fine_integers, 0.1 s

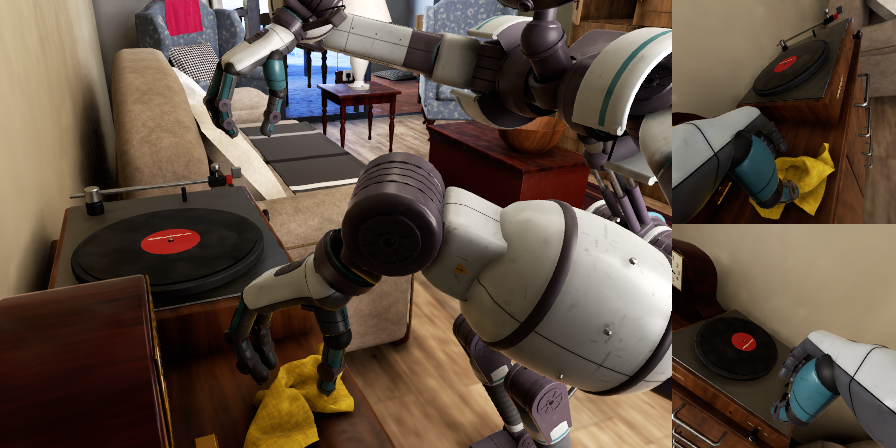R 698 -79 1046, 9 1 -100, 99 9 9, 40, tips 21 28 153, 30 88 154, 6 89 154. L 750 345 870, 0 -1 -100, -71 71 -1, 54, tips 22 -19 153, 30 -95 155, 6 -92 154. Camera 877 817 1268, -32 -85 -41, -94 35 0
69771,-7927,104613,20809,22692,1097,4017,2149,2789,15331,3017,8827,15423,590,8865,15421,75037,34504,87002,-12041,29007,-127,5433,2158,-1898,15339,2955,-9497,15461,612,-9245,15409

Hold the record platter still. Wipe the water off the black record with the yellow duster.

69770,-7930,104617,20805,22696,1098,4006,2142,2784,15332,3030,8879,15414,591,8907,15431,75038,34502,88402,-12042,29010,-119,5677,2113,-1862,15377,2957,-9669,15438,552,-9675,15467
